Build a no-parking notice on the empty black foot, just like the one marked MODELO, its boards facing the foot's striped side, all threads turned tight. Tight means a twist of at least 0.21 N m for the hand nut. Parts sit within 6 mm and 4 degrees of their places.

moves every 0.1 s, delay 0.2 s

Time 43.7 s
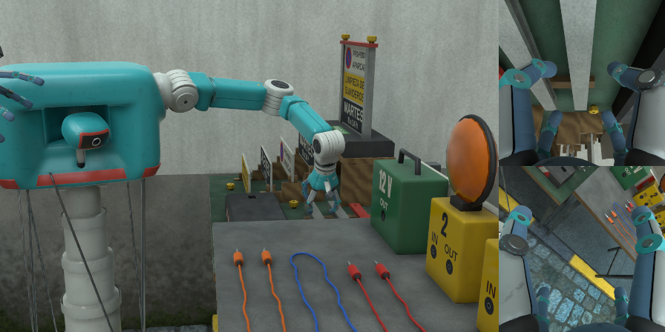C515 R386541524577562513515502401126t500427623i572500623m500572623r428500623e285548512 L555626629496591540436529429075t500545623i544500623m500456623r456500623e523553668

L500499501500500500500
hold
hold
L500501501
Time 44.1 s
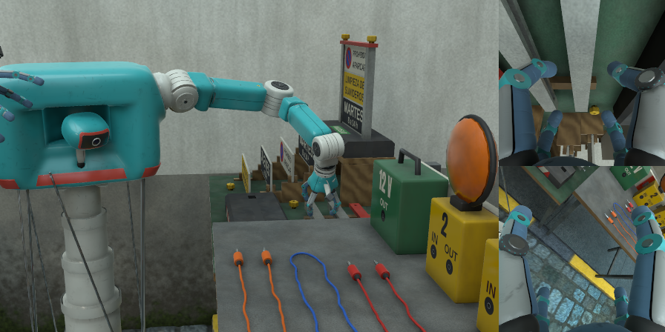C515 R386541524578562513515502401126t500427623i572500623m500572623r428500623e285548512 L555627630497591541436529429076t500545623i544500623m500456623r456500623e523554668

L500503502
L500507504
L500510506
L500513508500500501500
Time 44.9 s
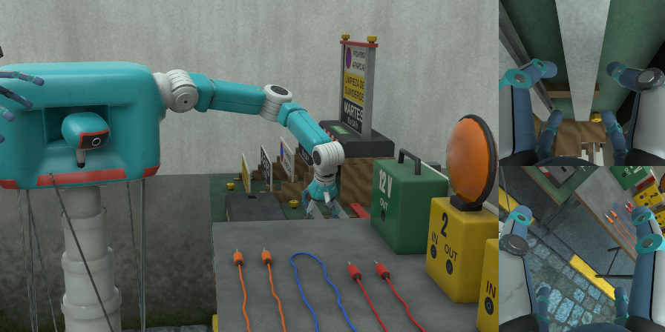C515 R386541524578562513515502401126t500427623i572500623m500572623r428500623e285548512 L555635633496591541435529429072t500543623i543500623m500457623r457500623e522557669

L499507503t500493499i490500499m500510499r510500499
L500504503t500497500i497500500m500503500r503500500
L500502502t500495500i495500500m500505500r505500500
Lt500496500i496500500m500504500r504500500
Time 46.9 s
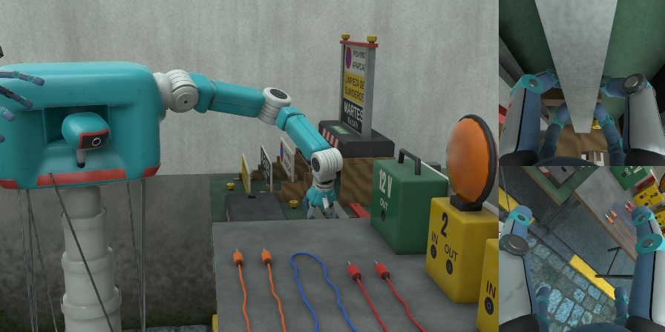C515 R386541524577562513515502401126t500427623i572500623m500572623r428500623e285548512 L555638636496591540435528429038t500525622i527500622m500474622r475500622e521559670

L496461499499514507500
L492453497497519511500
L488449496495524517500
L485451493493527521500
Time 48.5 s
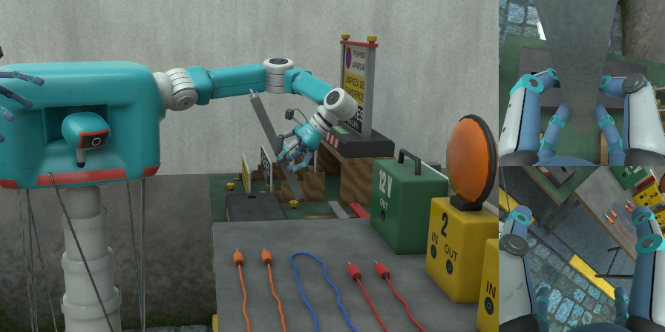C515 R385541524578562513515502401126t500427623i572500623m500572623r428500623e284548512 L524588607426567506446436554038t500525622i527500622m500473622r475500622e525536663

Re500501500 L482512471487497519500e505542491
L486514478491496515500
L491511486495496509500
L494507493498498505500i464499477m501537476r534499479
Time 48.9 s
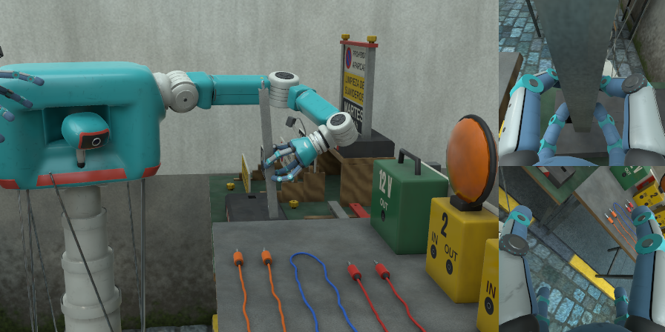C515 R386541524577562513515502401126t500427623i572500623m500572623r428500623e285548512 L516592594411544492462436567038t500525622i527500622m500473622r475500622e528550658

hold
Li464499477m501537476r534499479
Lt500475487i464499477m501537476r534499479
Li464499477m501537476r534499479
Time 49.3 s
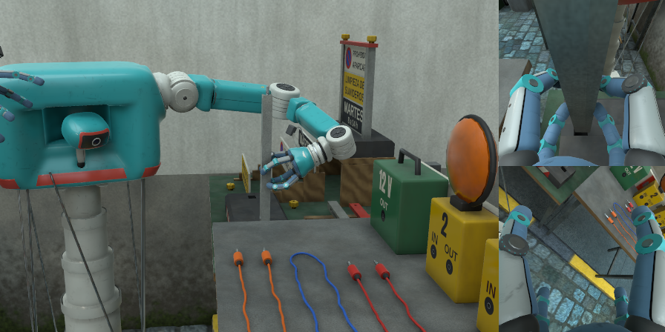C515 R386541524577562513515502401126t500427623i572500623m500572623r428500623e285548512 L515594592409540490464435567038t500525622i527500622m500473622r475500622e528554658

L500499500500499500500i464499477m501537476r534499479
L500501500i464499477m501537476r534499479
L500504500499499499500i464499477m501537476r534499479
L499508500i464499477m501537476r534499479
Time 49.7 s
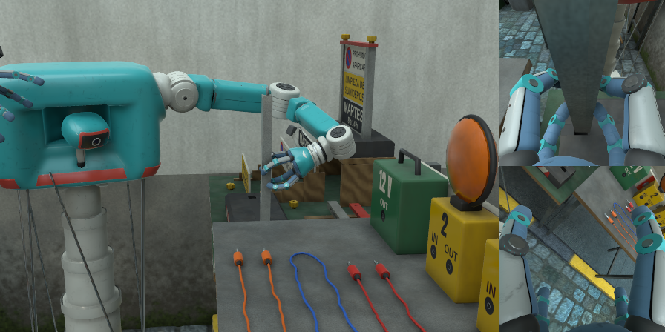C515 R386541524577562513515502401126t500427623i572500623m500572623r428500623e285548512 L515595592409540489464435567038t500525622i527500622m500473622r475500622e528554658

L499509500499499499500i464499477m502537476r534499479
L500510500i464499477m502537476r534499479
L500509501499499500500i464499477m502537476r534499479
L499506501i464499477m502537476r534499479
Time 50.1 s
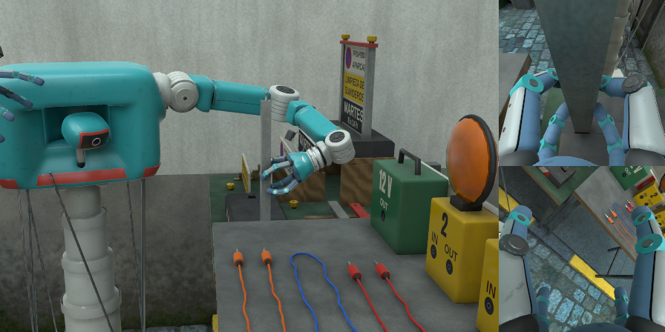C515 R386541524577562513515502401126t500427623i572500623m500572623r428500623e285548512 L515599592410541488462437567038t500525622i527500622m500473622r475500622e527557658

L499504501i464499477m502537476r534499479
L500502500i464499477m502537476r534499479
Li464499477m502537476r534499479
Li464499477m502537476r534499479
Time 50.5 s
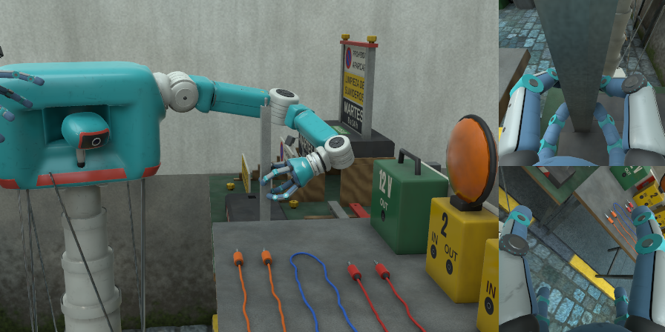C515 R386541524578562513515502401126t500427623i572500623m500572623r428500623e285548512 L515602591410541487461437568038t500525622i527500622m500473622r475500622e527559658

Li464499477m502537476r534499479
Li464499477m502537476r534499479
Li464499477m502537476r534498479
L500500501i464498477m502537476r534498479
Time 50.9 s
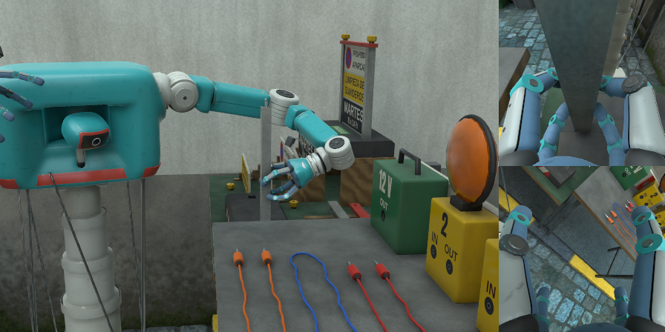C515 R386541524577562513515502401126t500427623i572500623m500572623r428500623e285548512 L515602591410541487462437568038t500525622i527500622m500473622r475500622e527559658

L500502501i464498477m502537476r534498479
L499506501t500476487i464498477m502537476r534498479
L499510500i464498477m502537476r534498479
L500513500i464498477m502537476r534498479
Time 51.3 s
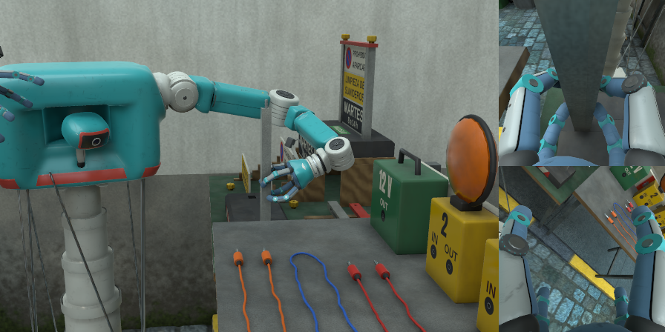C515 R386541524577562513515502401126t500427623i572500623m500572623r428500623e285548512 L515603592410541487462437568038t500525622i527500622m500473622r475500622e527560658

L500514501i464498477m502537476r534498479
L500512501i464498477m502537476r534498479
L500509500i464498477m502537476r534498479
L499506500t500487495i479499491m501521491r519499492
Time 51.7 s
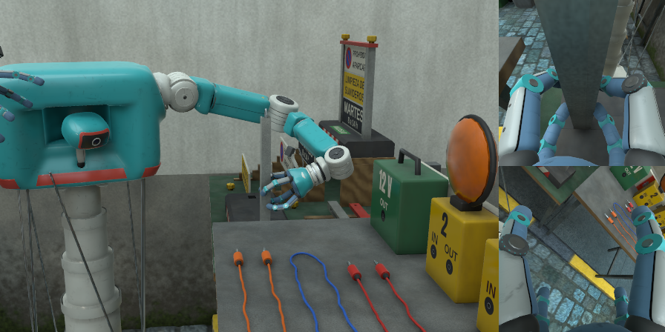C515 R386541524577562513515502401126t500427623i572500623m500572623r428500623e285548512 L515610592410541487462437568038t500525622i527500622m500473622r475500622e526564657

L499503501t500501500i499500500m500501500r501500500
L500500501t500501500i501500500m500499500r499500500
Lt500502500i502500500m500498500r498500500
Lt500503500i503500500m500497500r497500500
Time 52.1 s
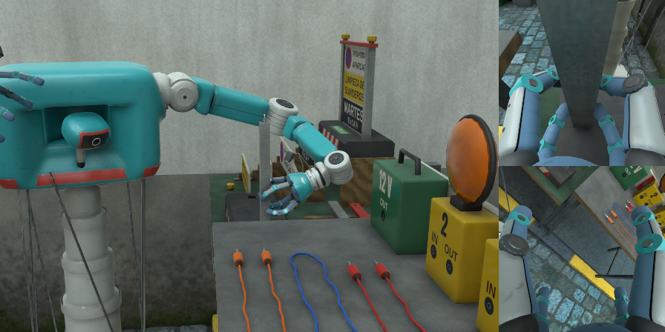C515 R385541524578562513515502401126t500427623i572500623m500572623r428500623e285548512 L515612592410541487462437568042t500527622i529500623m500472623r473500622e526566656

Lt500507500i506500500m500494500r493500500
Lt500509500i507500500m500492500r492500500
Lt500506501m500494500r494500501
Li503500500m500497500
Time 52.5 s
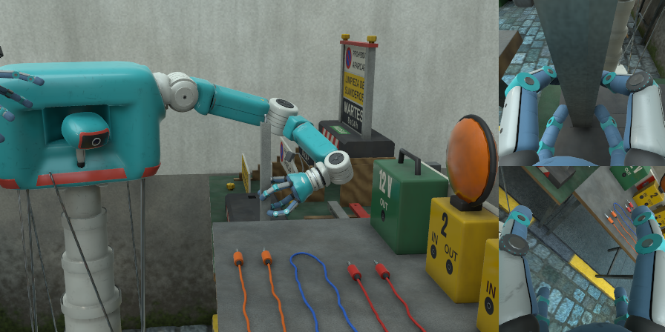C515 R385541524578562513515502401126t500427623i572500623m500572623r428500623e285548512 L515612592410541487462437568055t500534622i534500623m500466623r467500622e526566656

Li501500500
L502498501
L505497501
L510494502
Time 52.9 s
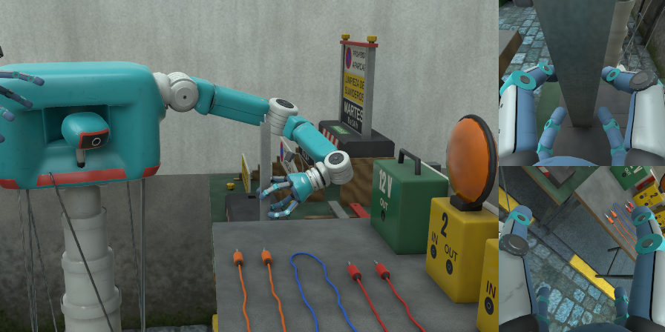C515 R386541524578562513515502401126t500427623i572500623m500572623r428500623e285548512 L515612592410541487462437568060t500537623i537500623m500463623r463500623e526566656

L515492503501500499500t500503500i502500500m500498500r497500500
L522491505505499498500t500508500i508500500m500492500r492500500
L527491507509498496500
L529493511515497492500
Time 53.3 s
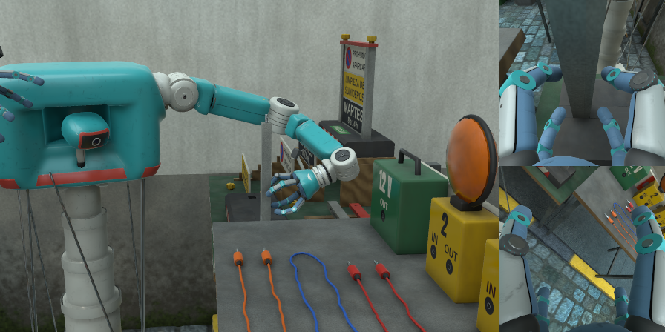C515 R386541524578562513515502401126t500427623i572500623m500572623r428500623e285548512 L520610593410542487461437567062t500538623i538500623m500462623r462500623e526565655

L530497516521495489500
L530502520526492486500
L529506522528490484500
L527509524528489482500
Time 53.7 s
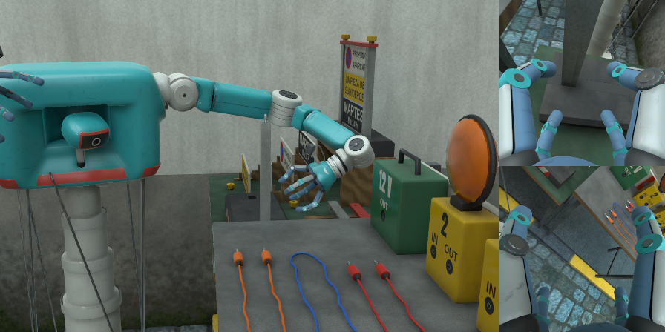C515 R385541524578562513515502401126t500427623i572500623m500572623r428500623e285548512 L533609598417556494448428546075t500544623i544500623m500456623r456500623e529559651

L526511525527488481500
L526512525525487480500
L526512524524485480500
L526512524522484479500
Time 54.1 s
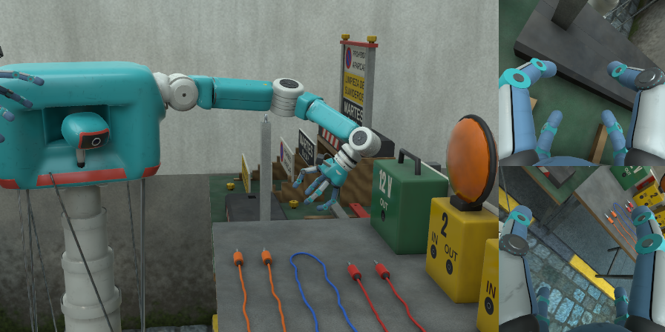C515 R386541524578562513515502401126t500427623i572500623m500572623r428500623e285548512 L547615610437577510422437500076t500544623i545500623m500455623r456500623e530549651

L526512523521483477500
L526511523520482476500
L526510522518482476500
L526510520515482475500
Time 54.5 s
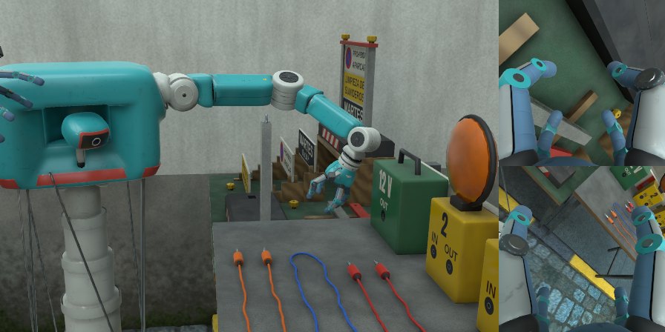C515 R386541524578562513515502401126t500427623i572500623m500572623r428500623e285548512 L558620619458588522412466466076t500544623i545500623m500455623r456500623e530546652

L525510519514481474500
L520508516511482476500
L516507512508485479500
L511504508506488484500
